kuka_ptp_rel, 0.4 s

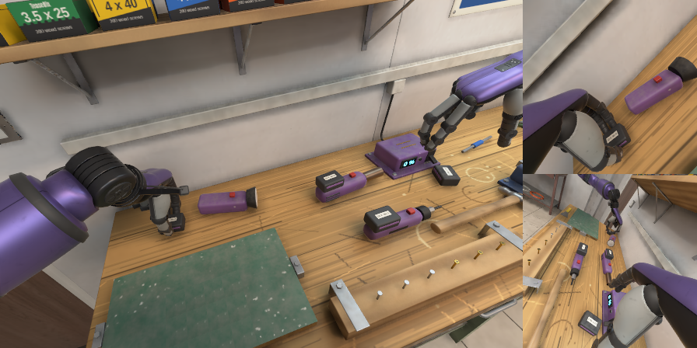R joints 106 80 -91 104 119 -71 -44, 645 -541 155, 0 0 -100, 41 91 0, 168, tips 27 -18 216, 41 181 219, 11 183 219, -18 70 116, -38 68 105. L joints 82 55 -77 113 53 -74 50, 799 353 36, 2 8 -100, -99 14 -1, 46, tips 26 -44 218, 42 -116 219, 10 -116 219, -18 -75 98, -39 -73 89. Torso joints 402. Camera 238 178 585, 75 -18 -63, -30 -95 -10

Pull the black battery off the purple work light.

R: PTP_REL {A1 -0.54, A2 0.20, A3 -0.09, A4 0.27, A5 -0.17, A6 0.55, A7 -0.24}
R: GRIP(142.9)
R: SET_thumb({thumb_x -0.6, thumb_y 18.9, thumb_z 1.6})
R: SET_index({index_x 0.0, index_y -14.2, index_z 2.0})
R: SET_middle({middle_x -0.1, middle_y -17.0, middle_z 0.0})
L: PTP_REL {A1 0.12, A2 0.01, A3 0.09, A4 0.03, A5 0.14, A6 -0.13, A7 -0.06}
L: GRIP(48.7)
L: SET_thumb({thumb_x -3.1, thumb_y 36.6, thumb_z 9.6})
L: SET_index({index_x 1.7, index_y -18.0, index_z 4.3})
L: SET_middle({middle_x 0.5, middle_y -17.4, middle_z 5.7})
L: SET_little({little_x -0.7, little_y -0.1, little_z 0.9})
